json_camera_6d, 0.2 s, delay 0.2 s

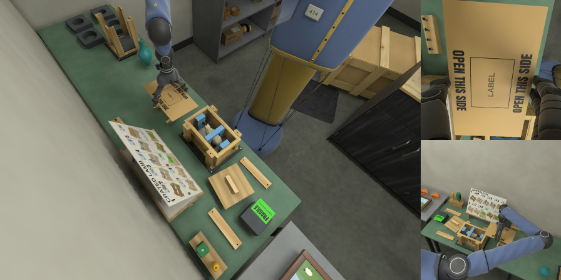R -215 -238 1011, -10 45 89, 77 -53 36, 152, tips 0 -93 176, 15 93 176, -15 93 176. Base. Camera 1059, 6 -43 -90
{"arm": {"position": [-0.215, -0.238, 1.011], "rotation": [-0.631, -0.721, 0.288, 0.769, -0.531, 0.356], "gripper": 0.152, "thumb": [0.000, -0.093, 0.176], "index": [0.015, 0.093, 0.176], "middle": [-0.015, 0.093, 0.176]}, "base": [0.000, 0.000, 0.000]}

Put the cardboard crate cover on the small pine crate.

{"arm": {"position": [-0.116, -0.176, 0.978], "rotation": [-0.636, -0.711, 0.300, 0.755, -0.493, 0.432], "gripper": 0.150, "thumb": [0.000, -0.084, 0.179], "index": [0.015, 0.087, 0.179], "middle": [-0.015, 0.084, 0.180]}, "base": [0.000, 0.000, 0.000]}
